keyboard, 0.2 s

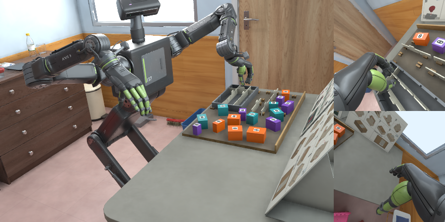R -145 407 964, 0 100 0, 80 0 -60, 96, tips 15 -12 123, 21 106 124, 4 106 125, -13 107 122, -28 104 102. L 324 561 1505, 5 100 2, -80 5 -60, 16, tips 15 -31 125, 24 -62 125, 7 -62 125, -10 -41 65, -22 -39 59. Camera 658, -4 41 91, 100 10 0

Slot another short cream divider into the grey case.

L> d5 s35 e18 x1
